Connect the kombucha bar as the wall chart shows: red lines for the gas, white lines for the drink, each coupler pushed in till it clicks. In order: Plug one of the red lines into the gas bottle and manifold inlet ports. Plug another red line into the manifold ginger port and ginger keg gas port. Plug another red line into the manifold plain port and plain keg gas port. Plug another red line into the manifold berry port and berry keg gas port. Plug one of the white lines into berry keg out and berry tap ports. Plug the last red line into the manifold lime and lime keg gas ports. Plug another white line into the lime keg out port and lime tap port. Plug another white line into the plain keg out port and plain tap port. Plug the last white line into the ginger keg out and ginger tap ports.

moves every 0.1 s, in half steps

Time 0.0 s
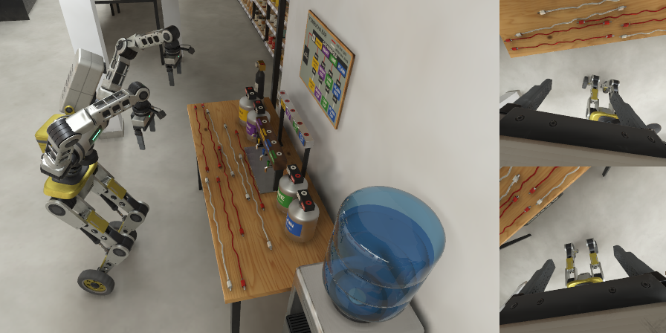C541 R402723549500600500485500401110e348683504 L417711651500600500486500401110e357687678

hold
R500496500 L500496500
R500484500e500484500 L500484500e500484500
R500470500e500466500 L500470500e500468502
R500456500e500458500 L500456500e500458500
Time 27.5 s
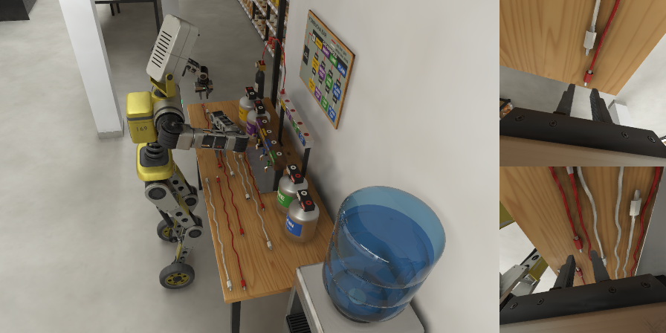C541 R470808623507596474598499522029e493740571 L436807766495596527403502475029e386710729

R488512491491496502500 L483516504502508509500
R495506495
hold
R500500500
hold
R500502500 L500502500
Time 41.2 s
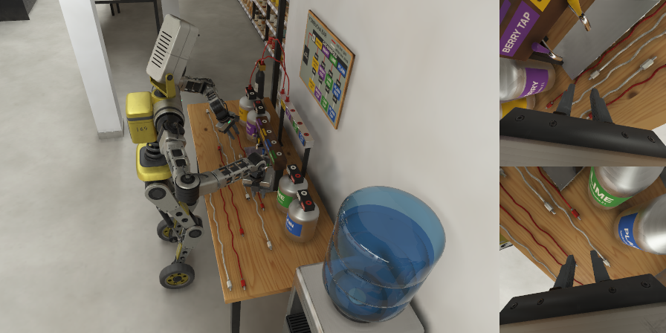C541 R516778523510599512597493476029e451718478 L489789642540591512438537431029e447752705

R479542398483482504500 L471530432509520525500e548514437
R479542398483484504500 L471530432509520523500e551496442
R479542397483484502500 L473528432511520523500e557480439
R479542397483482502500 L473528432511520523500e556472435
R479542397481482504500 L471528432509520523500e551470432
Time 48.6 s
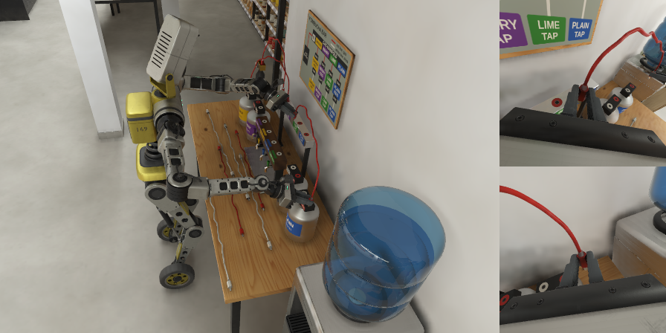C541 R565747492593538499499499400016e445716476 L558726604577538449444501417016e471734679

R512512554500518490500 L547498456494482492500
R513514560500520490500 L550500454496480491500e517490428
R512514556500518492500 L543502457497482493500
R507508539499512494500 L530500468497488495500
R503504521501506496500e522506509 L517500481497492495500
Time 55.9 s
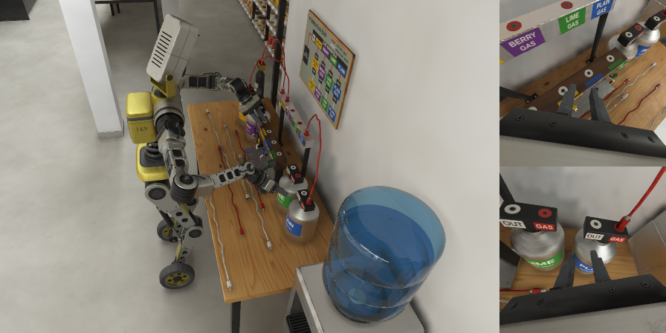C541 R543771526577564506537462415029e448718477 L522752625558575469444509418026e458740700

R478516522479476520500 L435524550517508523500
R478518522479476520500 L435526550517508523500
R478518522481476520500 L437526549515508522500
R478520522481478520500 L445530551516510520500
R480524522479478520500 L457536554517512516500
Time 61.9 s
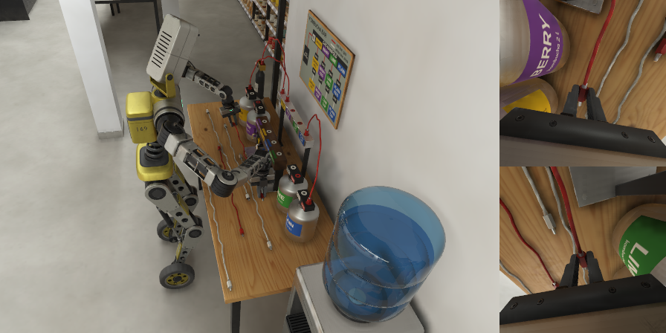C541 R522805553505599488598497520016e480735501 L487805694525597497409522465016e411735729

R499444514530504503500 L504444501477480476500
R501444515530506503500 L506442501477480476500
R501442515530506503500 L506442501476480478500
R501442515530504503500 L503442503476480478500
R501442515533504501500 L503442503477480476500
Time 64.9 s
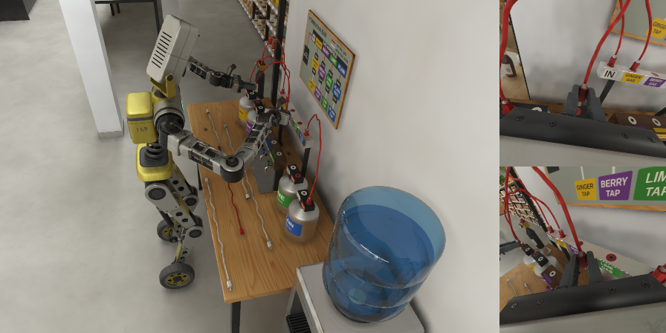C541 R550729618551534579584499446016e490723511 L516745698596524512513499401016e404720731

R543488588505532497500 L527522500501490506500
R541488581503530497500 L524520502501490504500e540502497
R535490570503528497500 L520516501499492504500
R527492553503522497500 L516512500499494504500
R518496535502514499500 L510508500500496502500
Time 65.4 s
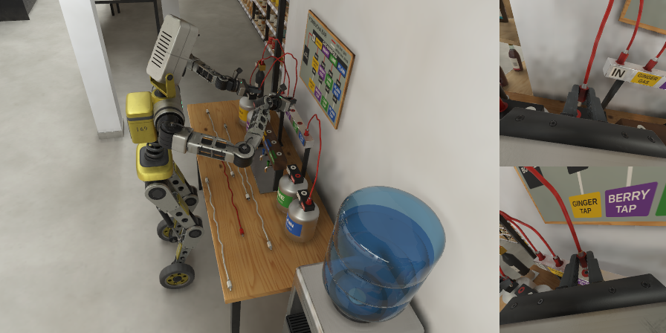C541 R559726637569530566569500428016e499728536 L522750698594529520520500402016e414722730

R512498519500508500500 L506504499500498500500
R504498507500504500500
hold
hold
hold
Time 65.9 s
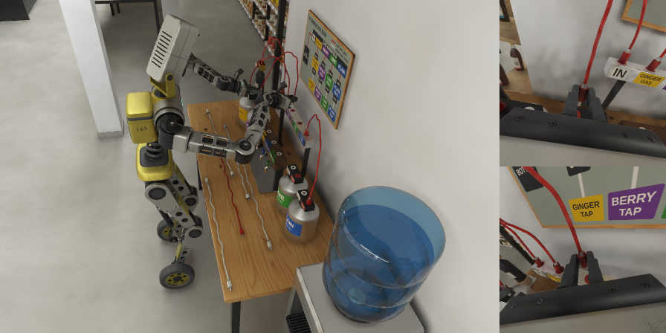C541 R561726641572529563565500424016e499728540 L523751698593529521522500402016e416722730

hold
hold
R500504500 L498504500501500496500
R500510500 L498508500502500490500
R500516500 L496514499504500482500
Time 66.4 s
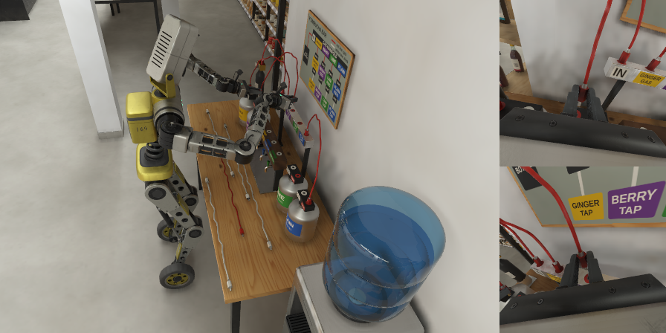C541 R561726641572529563565500424016e499729540 L523751698594527521522500402016e415723730

R500522500 L494520499506500475500
R500526500502500499500 L494522499506500473500
R500528500 L494524499505500477500
R500526498 L496524499504500484500
R500524498 L496524499502500492500
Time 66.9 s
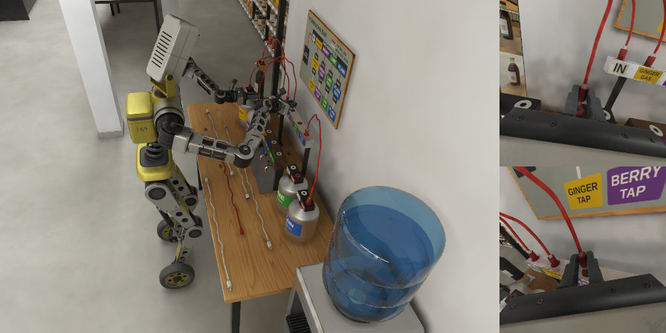C541 R561734641572528563565501424016e498733540 L521758698597505522522500403016e416730729

R500522500 L498520500501500496500
R502518500 L500518500
R500512500 L500514500
R500512500 L500510500
hold
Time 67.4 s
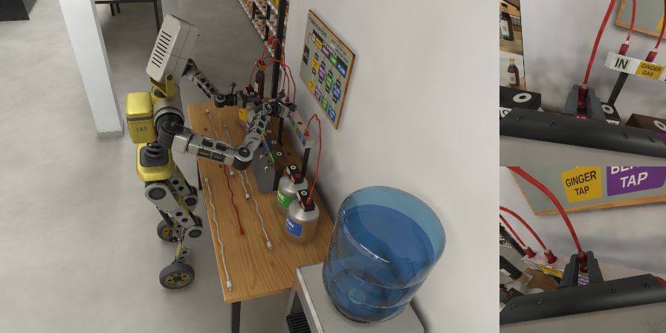C541 R561737641573527563565500424016e497736540 L521761698597502522522500403016e417732728

L500508500
hold
hold
hold
R502516500497502503500 L502516500499500504500
R502526500497502505500e502496500 L502524500499500506500
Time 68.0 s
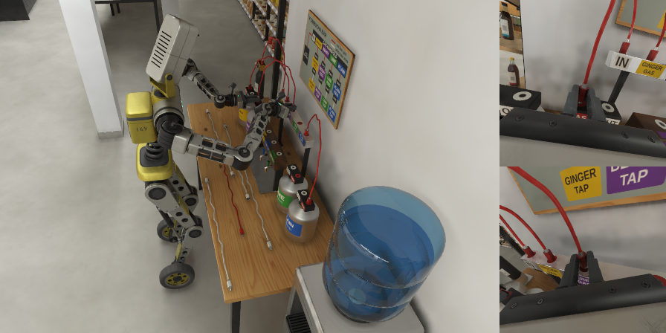C541 R561738641573528562565500424016e497736540 L521762698597502522522500403016e417733728

R502536500494500507500e500498500 L502532500498500508500e508500500
R501544502494500509500 L502542500496500509500
R501548502494500509500 L502544500497502512500
L502538500
R502532500 L502530500498502510500
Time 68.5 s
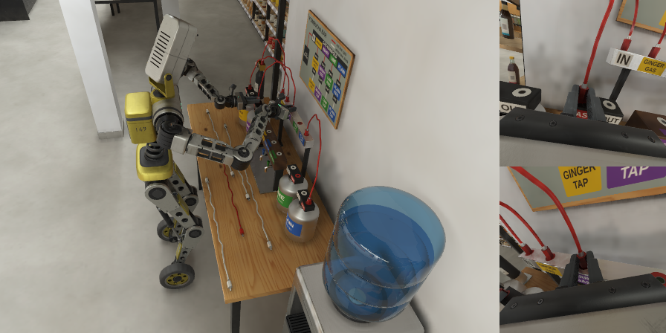C541 R561740641573528563565500424016e497737540 L521764698597502523523500403016e418733728

R502520500496500507500 L502520500498500508500
R500510500497500503500 L500508500499500506500
R500500500500500502500 L500498500499502504500
R500498500 L500496500500502502500
L500496500500500500500
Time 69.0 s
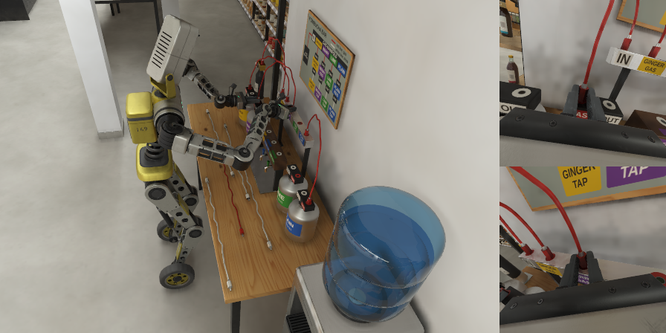C541 R561740641572529563565501424016e497736540 L521764698598504522522500402016e417732728

hold
hold
hold
hold
L500500500500500500500
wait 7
R500498500500500500513 L500500500500500500513
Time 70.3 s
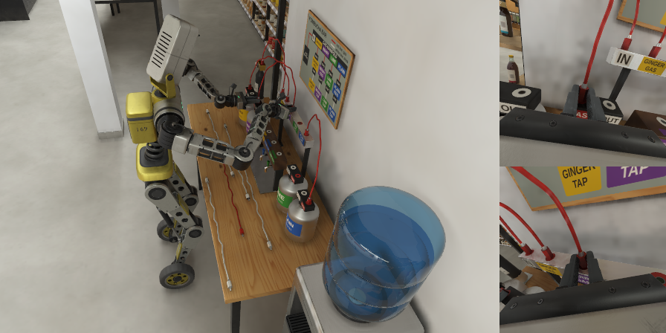C541 R561740641572529562565501424016e498736540 L521764698597504522522500402016e417732728

hold
hold
hold
hold
R495500495 L494498499
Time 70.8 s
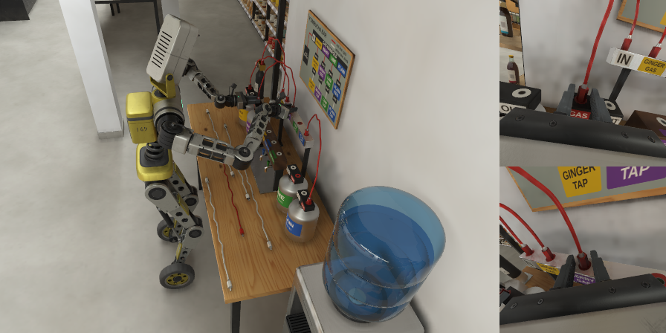C541 R561739641572529562565501424029e498736540 L521764698597504522522500402029e417732728

R488498489 L484494496
R476496480 L470492495
R463494473498498501500 L456492494501502502500
R456498469493496503500 L449496496504504507500
R452504470487494503500 L448500502507508512500
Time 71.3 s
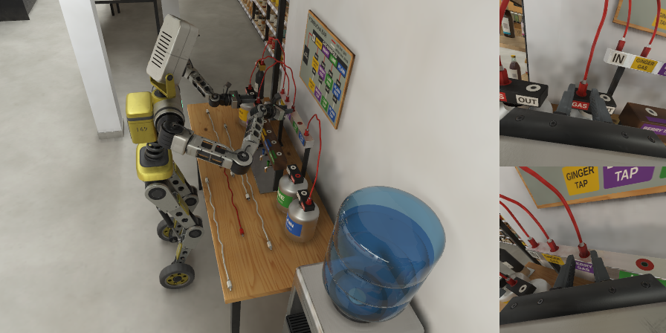C541 R553738635571531563566500425029e496736532 L512762697598506521521502402029e410729730

R452514476481490504500 L456508512512512519500
R453520483478486507500 L464516522515514524500
R456526486475486509500e501466478 L469518528516516526500
R458528486473486508500e502464482 L471520528516518528500
R458528486473484508500e501474488 L471520528516518528500
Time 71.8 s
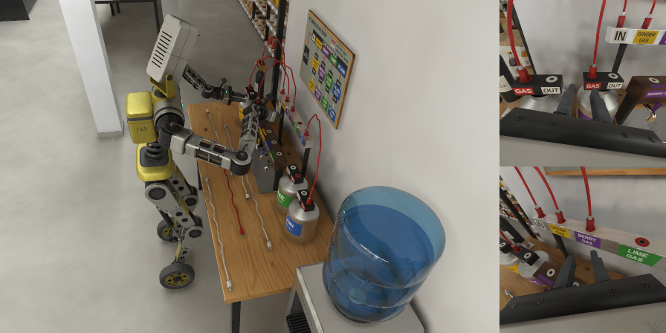C541 R541744630562548562575489435029e496729525 L502766703596526509505518402029e393720731

R458526488473484508500 L470520530516518528500
R456528488473486508500 L470520530516516528500
R456526486473486508500 L468520530516516528500
R459528484473484508500 L466520529518518529500
R459526484473484508500 L468518530518518527500
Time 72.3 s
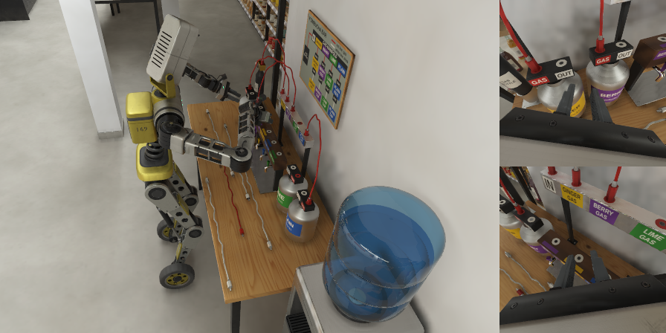C541 R528751626549567556585480451029e496724524 L493771711586551500482531407029e383714729

R457526484473486508500 L468520530516518526500
R456526486473486508500 L466520531516518528500
R456526486473486508500 L466520531518518529500
R457526484473484508500 L466520529518518529500
R457526484473484508500 L466518531516518528500e507472497
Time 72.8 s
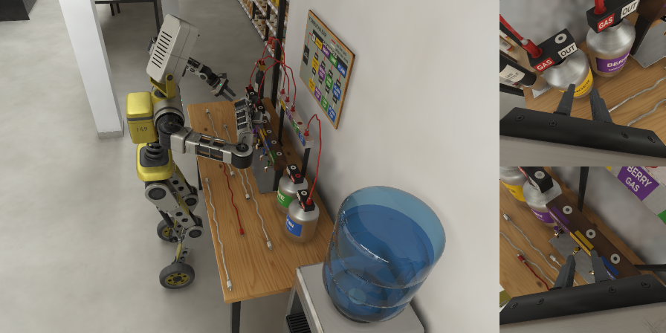C541 R516759621536583542592476469029e497721526 L484777719570572497458538417029e381705728

R459526484473486508500 L466518531516518528500
R459528484473486508500 L464520531516518528500
R459532484475486509500 L464522531516518528500
R463540483475486509500e505496522 L462528532518516529500
R465550484473484508500e506498526 L458534531518516529500
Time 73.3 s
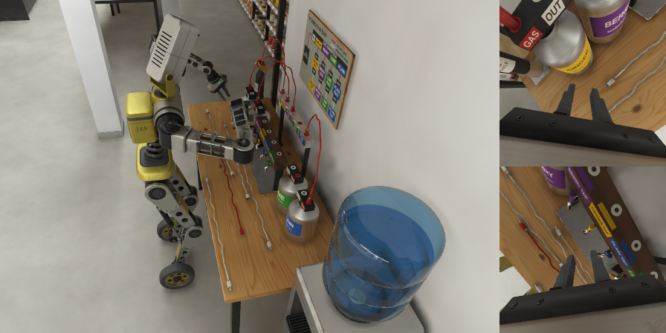C541 R506766617526593527596477486029e499719531 L475782727550586499437535430029e383703728

R469556484473484508500 L455538533518518529500
R471562485473486508500 L453540532516518528500
R471566485473486508500 L453540532516516526500
R471566485474486506500 L454542530516516526500
R473566485474486506500 L451542532518518529500
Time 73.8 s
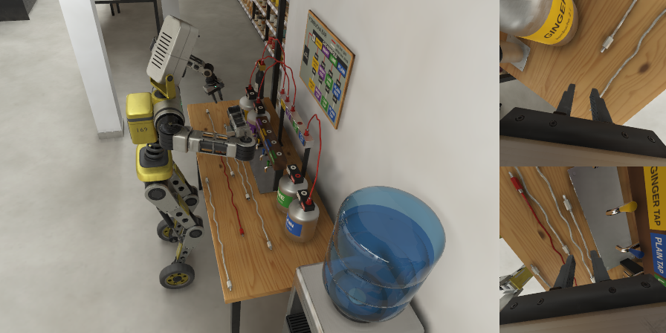C541 R497785612516599503598484507029e500724540 L461794736524597508418525449029e385706729

R473566485475486509500 L451542532518518529500
R473566485475486509500 L453540532516516528500
R471564483473486508500 L453540532516516528500
R475558484476486507500 L458536531516516526500
R478552487480488506500 L461532528515514522500
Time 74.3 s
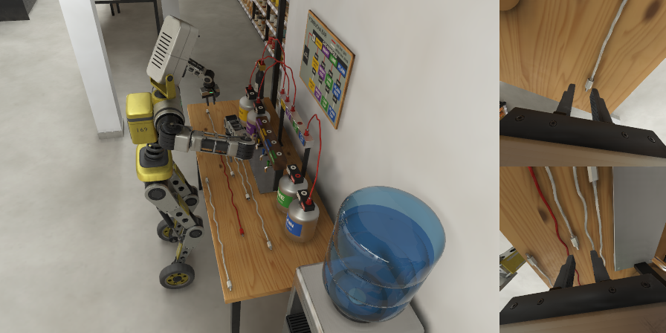C541 R490801608510598482597494522029e499732550 L449804744502598520407509465029e388712730

R482540490485490505500 L471524520510510517500
R487526495489494504500 L481516512507506512500
R494514499493496503500 L490508508504504507500
hold
hold
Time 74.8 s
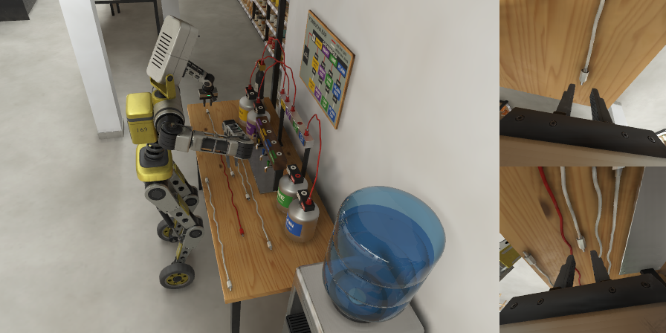C541 R487809607508596472596500529029e498735555 L444809749492596528404500472029e389715730

R500502500 L500502500
R500510500e499496504 L500510500
R500522498e497504503 L500524500
R502538500500498498500 L500540500
R502550500 L498550501500498500500
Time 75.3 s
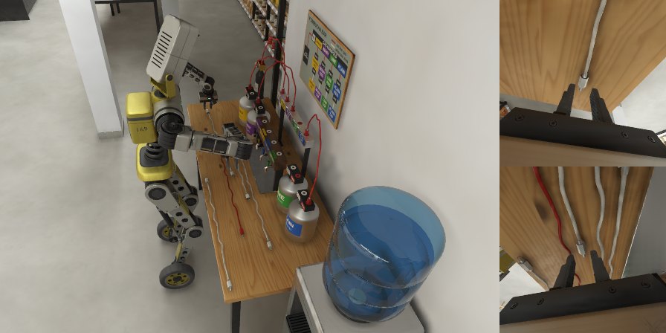C541 R487815606509596472596500529029e498737556 L443815749491596528404500472029e390718730

R500546500502498500500 L500544502
R500536500 L500534500
R500522500 L500524500
R500512500 L500514500
hold
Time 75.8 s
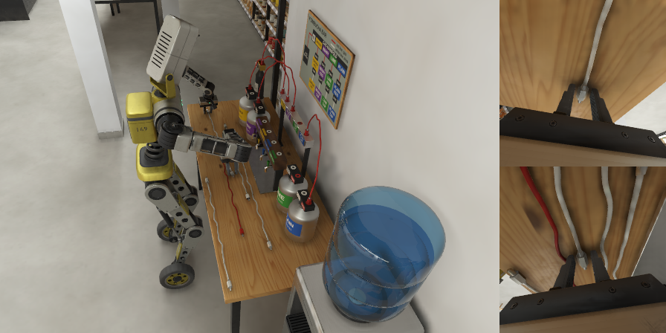C541 R487822606509596473595500530029e496742556 L443822749491596528404500471029e392725730

hold
R500500500
hold
R500500500500500500471 L500500500500500500471
hold
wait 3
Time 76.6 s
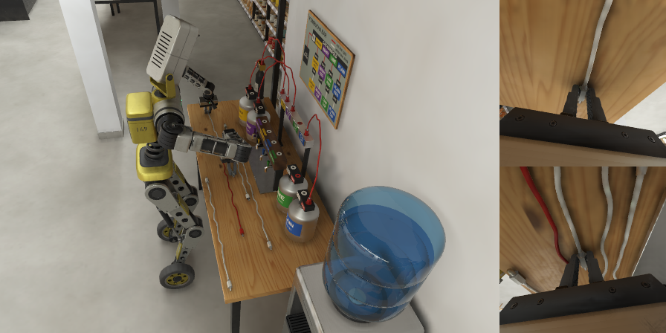C541 R487822606509596473595500530016e496742556 L443822749491596528404500471016e392725730

R500492500 L500492500
R500482502 L500482500
R502468500502500500500 L505468497499498498500
R504458499506502501500 L509458496497494495500
R511452498512504501500 L518450494494490490500
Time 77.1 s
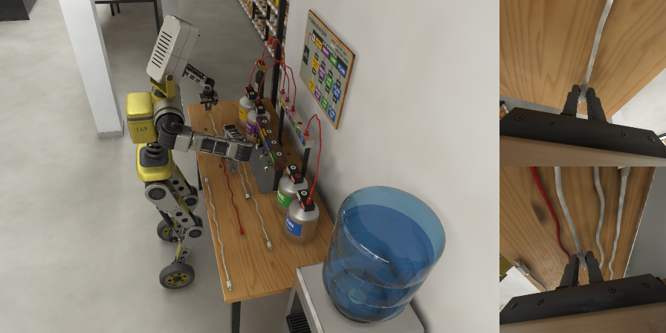C541 R488815606508597476596499529016e497738554 L445815748493596526405502468016e391720730

R516452500518506500500 L527448492491486486500
R521454499522506501500 L533450489488480481500
R525458498526508502500e503472441 L538452486485476478500
R527458498528508502500 L540454487485476476500
R526458496529508501500 L540456489485476476500
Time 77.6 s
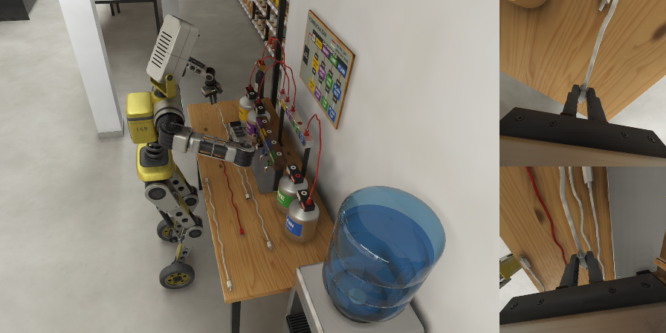C541 R494802606506600499597494522016e499731539 L455801745509599515415515449016e388711730

R526458496529508501500 L540454489485476476500
R527458498528508502500 L540452489485476476500
R527458498528508502500 L540454489485476478500
R528458496531508501500 L542454489485478478500
R526458496531508501500 L542454489485478476500
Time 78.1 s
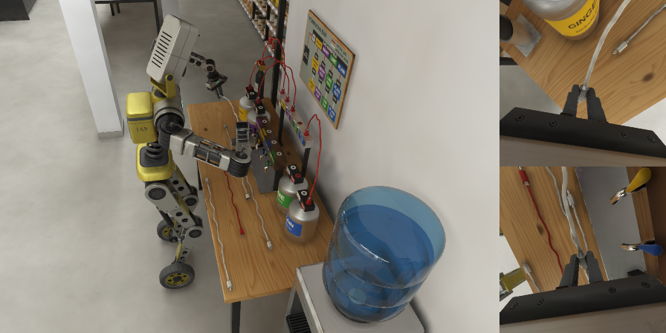C541 R501790605506596526599491512016e495728521 L466788742528596505433523429016e386706729

R525456498528508502500 L540454489485476476500
R527456498528508502500 L540454487485476476500
R527458498529508501500 L542454487485476476500
R525458500529508501500 L542452487485476478500
R524458502528508502500 L540454487485476478500
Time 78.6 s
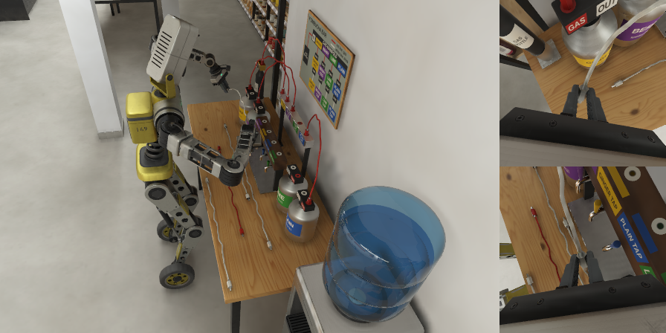C541 R508778605507586550600491501016e488727508 L477775739548588501457524413016e383703728

R527460500530508503500 L541456485485476476500
R527460500531508501500 L541454485485476476500
R527458500529508501500 L541454485485476476500
R527456500529508501500 L540454487485476476500
R527456500529508501500e481496477 L540454487487478476500
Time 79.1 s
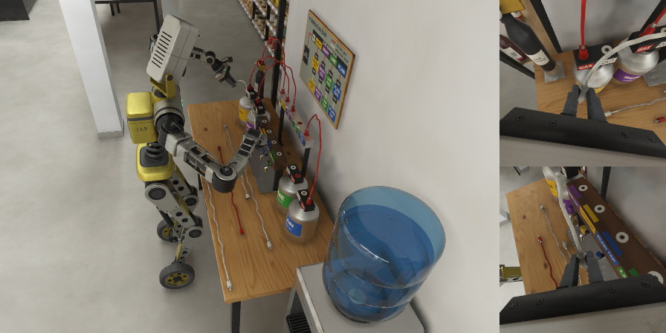C541 R516767605511569572599493492016e482728500 L488763735566575502484518403016e382702727

R525458500528508502500 L541452485487478478500
R525456500530508503500 L540452487485476478500
R527456498531508501500 L540454487485476476500
R527458500527510500500 L537458482485476476500
R523464505525510500500 L537462474487478478500
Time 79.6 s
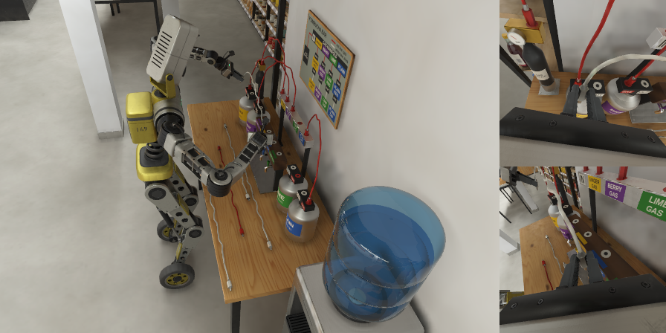C541 R523755605517548586598498482016e477729496 L499750730580560510508505400016e384704728

R518472519520510501500 L535472457490484479500
R514482530515512499500 L531484437494490480500
R509492541511514498500 L527496420496494483500
R505498550507516497500 L524504407499498485500
R504502554504516499500e531498534 L523506401501500486500
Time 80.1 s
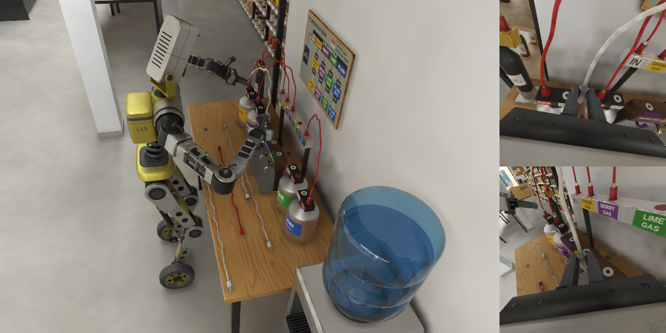C541 R526752616528538588595499470016e481730500 L507748709588546513515500401016e391716731

R501502556502516499500e529518542 L524506399501500486500
R501502556502516499500e524540547 L523506401501500486500
R505502557504518499500e520554554 L524506407503500486500
R506502563505520497500 L528506426503500486500
R506502571505522497500 L531506448501500488500
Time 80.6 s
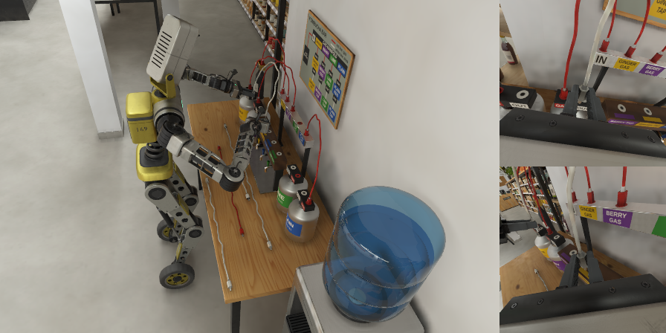C541 R527753632543535583589499454016e488741514 L514749686593534514515500401016e409740727

R506502579507526497500 L534506471500500492500
R507502584507526497500 L537504490501500494500e530520486
R506502579505524497500 L534504502501502496500
R504502569503522497500 L528504502501502496500
R501504548503516497500 L520504503
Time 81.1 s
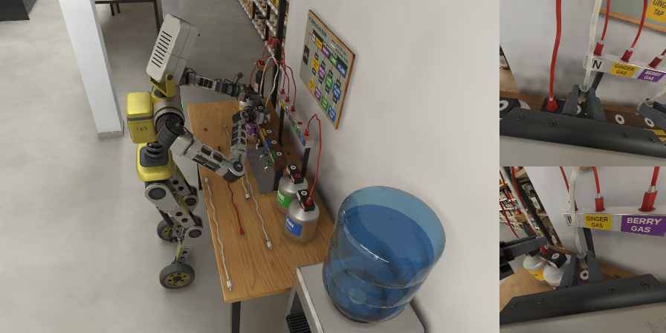C541 R528753653561530574577500436016e489756542 L523751684594530514515500401016e417747723

R501502529502510499500 L512500503500500498500
R501500513 L506500501
R499500504
hold
hold
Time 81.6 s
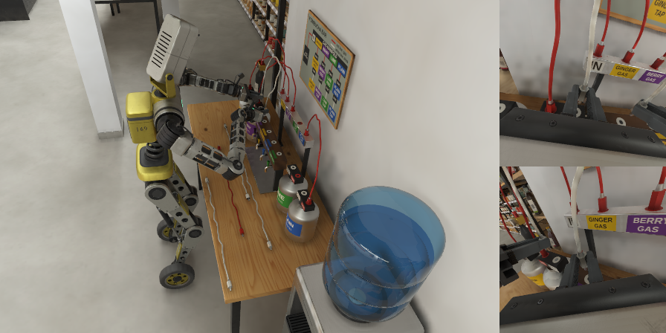C541 R528753656563529572575501434016e488758547 L524751684595529514515500401016e418748723

hold
R500506500 L500506500
R500516500500500498500 L500516498500500498500
R500528500 L500528498
R500536500502500499500e489516493 L500534500502500499500
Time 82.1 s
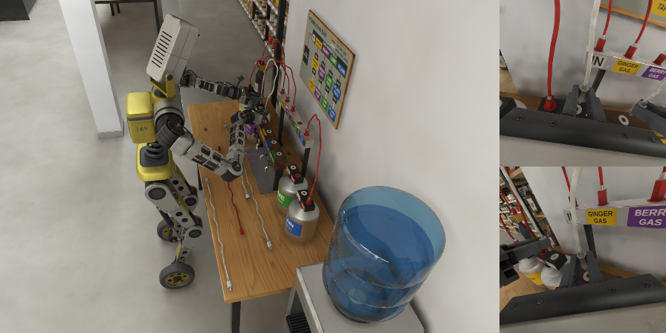C541 R528758656563528572575500434016e486760547 L524755684595528514515500401016e417749722

R500534500 L500534502
R500530500 L500530502500500498500
R500524500 L500524500
R500520500 L500518498
R500514500 L500512500
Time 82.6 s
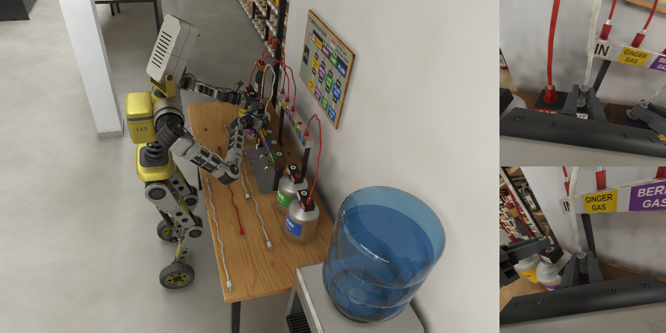C541 R528764656564527572575500434016e484764546 L524762684595527515515501401016e415753721

R500510500 L499512498
hold
hold
hold
hold
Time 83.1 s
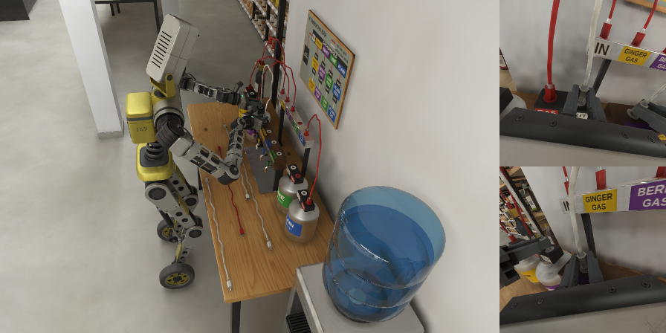C541 R528764656564526572575500434016e483764546 L524762684595526515515501401016e415753720

R500516500497500503500 L500516498499500504500
R502526500 L500524498499500506500
R502534500495500505500 L500532498498500508500
R501544502492500506500 L502542499498500510500
R501546502492500508500 L502546499495500511500
